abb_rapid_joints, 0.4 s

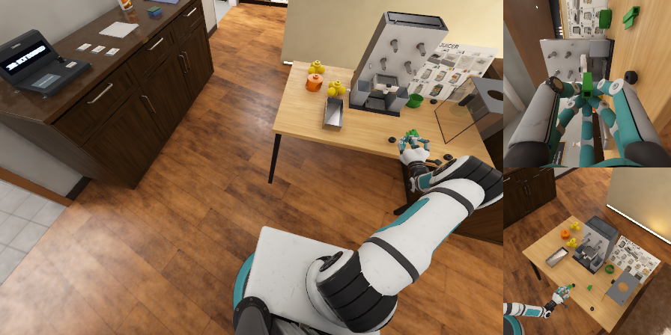R joints 38 70 75 -47 -65 -102, 789 -357 119, 100 6 0, -5 81 -59, 13, tips 0 -22 145, 21 -5 145, 6 5 146, -8 11 145, -6 -3 146. Torso joints 604. Base. Head 16 58. Camera 9 203 816, 51 15 -85, 28 -96 0
MoveAbsJ [38.0,70.4,75.3,-46.9,-65.3,-101.7], vmax, fine, tool0;
g_MoveTo 13.3;
Set_thumb [0.0,-22.2,145.1];
Set_index [20.9,-4.7,144.6];
Set_middle [5.9,5.4,145.6];
Set_ring [-7.8,11.2,145.2];
Set_little [-6.5,-3.1,145.8];
Set_torso [603.9];
Set_base [0.0,0.0,0.0];
Set_head [16.0,58.1];

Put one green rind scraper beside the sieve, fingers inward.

MoveAbsJ [31.2,61.5,80.9,-43.2,-60.7,-100.7], vmax, fine, tool0;
g_MoveTo 0.5;
Set_thumb [0.0,-18.0,143.2];
Set_index [15.0,-10.7,142.8];
Set_middle [-5.9,0.2,138.6];
Set_ring [-4.4,6.3,142.1];
Set_little [2.7,8.6,137.8];
Set_base [-0.1,0.1,0.0];
